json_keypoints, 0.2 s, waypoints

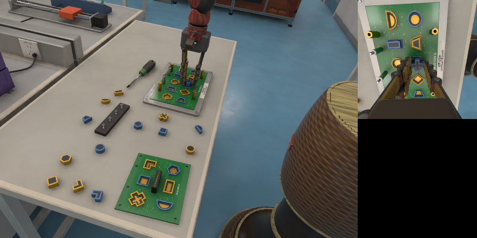R 601 -105 48, 0 0 -100, -98 -18 0, 29. Camera 335 660 531, 27 -71 -65, -90 -43 11
{"arm": {"points": [600.7, -104.8, 167.6, 624.7, -100.2, 47.6, 576.7, -109.1, 47.6]}}

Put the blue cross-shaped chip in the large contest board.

{"arm": {"points": [600.4, -103.9, 158.2, 619.7, -100.2, 38.3, 581.3, -107.5, 38.2]}}
